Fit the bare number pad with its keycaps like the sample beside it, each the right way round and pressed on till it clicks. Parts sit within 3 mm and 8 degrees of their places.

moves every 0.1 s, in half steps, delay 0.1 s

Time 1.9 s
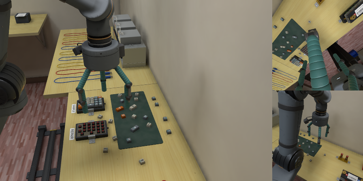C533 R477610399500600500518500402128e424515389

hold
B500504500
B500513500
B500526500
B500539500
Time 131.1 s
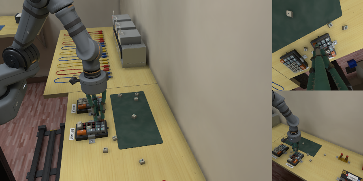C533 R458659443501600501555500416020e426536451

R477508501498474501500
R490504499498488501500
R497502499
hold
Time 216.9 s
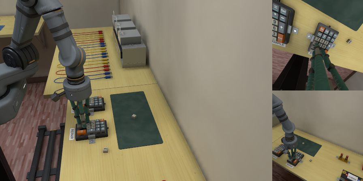C533 R446661437500600501597500477025e421535447

hold
hold
hold
hold
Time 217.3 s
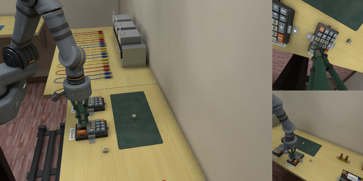C533 R446661437500600501597500477005e421535447

hold
R500504500
R501508497
R501512497
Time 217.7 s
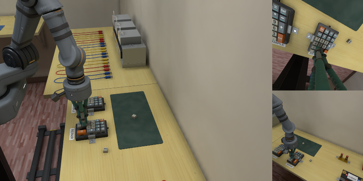C533 R446662437500600501597500477004e422535447

R502514499
R500514500e506510498
R500518500e504514500
R500520500e506514498
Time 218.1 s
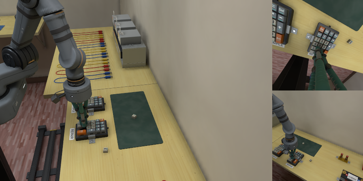C533 R447663437500600501597500477002e422536447

R500520500499500503497
hold
hold
hold
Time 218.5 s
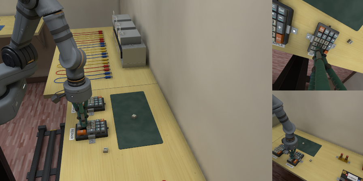C533 R447663437500600501597501477002e422537447

hold
R500504500
R503488498500500500524
R512480485500496500500
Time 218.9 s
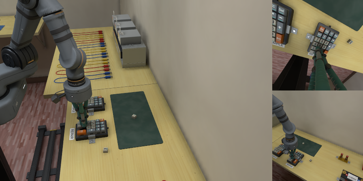C533 R447662437499600501597501477002e421536447

R526482470499492498500
R545492448499488498500
R562500430500484500500
R570510423500482500500
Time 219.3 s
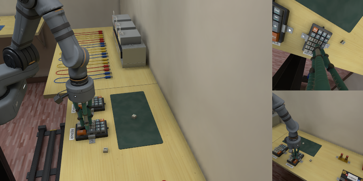C533 R454659429500600500599500484029e426537441

R568518424500482500500
R561520431500482500500
R551520442501486497500
R535518461500490496500
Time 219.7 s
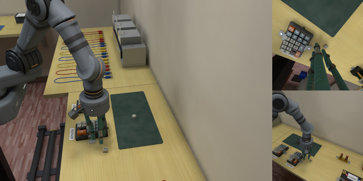C533 R469663413499600501600501497030e437544429

R519512478
R509504492499498498500
hold
hold
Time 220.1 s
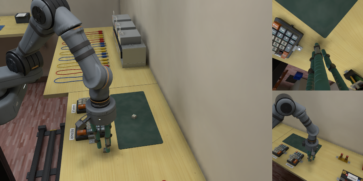C533 R472665408500600501600500501030e440546426

hold
hold
hold
hold
R499500503
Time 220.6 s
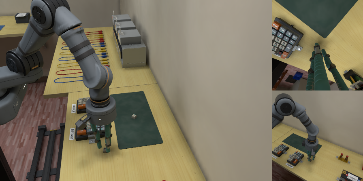C533 R472665408500600501600500501030e439546426

hold
R500500500
hold
hold
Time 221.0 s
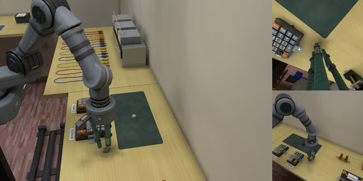C533 R472665409500600501600500501030e439546427

R500508500
R500514500
R502516499
R500514500
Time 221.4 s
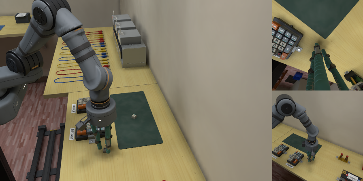C533 R472667409500600501600500501030e440547426

R500510500
R500504500500500500488
hold
hold
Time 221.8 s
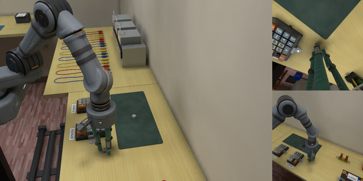C533 R472669409500600501600500501026e441548426

hold
hold
hold
R500498500500500500496
R500484500
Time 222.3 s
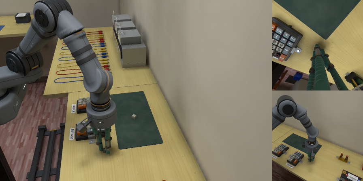C533 R472669409500600501600500501020e441548426

R498466501500502500500
R495456503500514500500
R489456509498532501500
R484468515499554503500
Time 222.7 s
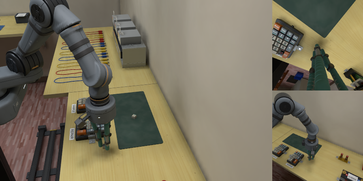C533 R472661409501600501600499493020e436543429

R478484521501574502500
R477496524500582500500
R476500525500582500500e480496524
R474500523500582500500e478500526
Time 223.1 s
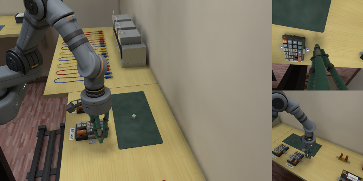C533 R467658414500600500581500442020e431541434

R476500522500582500500
R476500522501582502500
R476500522501582502500
R476500525501584502500
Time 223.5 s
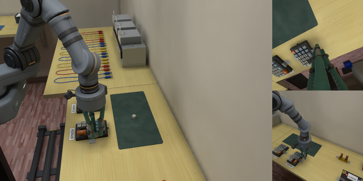C533 R462658419500600501531501405020e427540438

R476500525498584501500
R474500523498582501500
R476500522500582500500
R476500522500582500500
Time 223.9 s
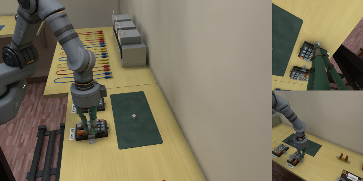C533 R456658424500600500469500405020e423538443

R476500522500582500500
R476500525500584500500
R477500524500582500500
R478502521500572500500
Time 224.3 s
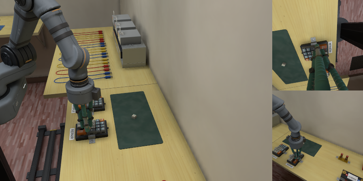C533 R451658429500600500419500442020e419537446

R480506517500562500500
R488510510500544500500
R493510507501524502500
R499506503500510500500
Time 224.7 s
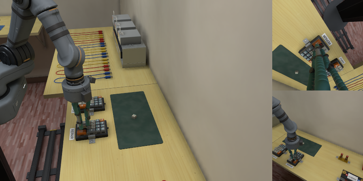C533 R447659432500600500402500479020e417537448

R500500500500504500500
hold
hold
hold
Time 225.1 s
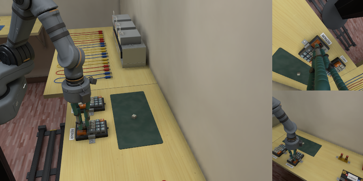C533 R447660432500600500402500482020e417537448

R503502501
R501506502501502502500
R500510500
R500512500
R500508500
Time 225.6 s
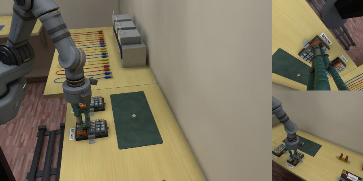C533 R447661432499600501401499483020e419538447

R500504500
R500502500
R500502500500500500510
hold
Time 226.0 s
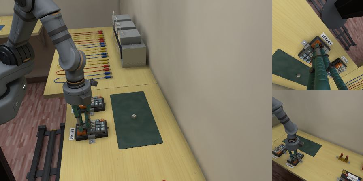C533 R447662432499600501401499483020e419539447

R500500500500500500503
R500498500
R500496500
hold
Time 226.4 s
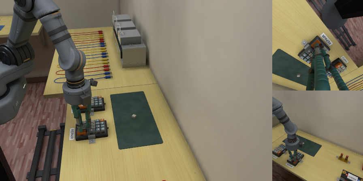C533 R447662432499600501401499483024e419538447

hold
hold
R500500500500500500482
hold
hold
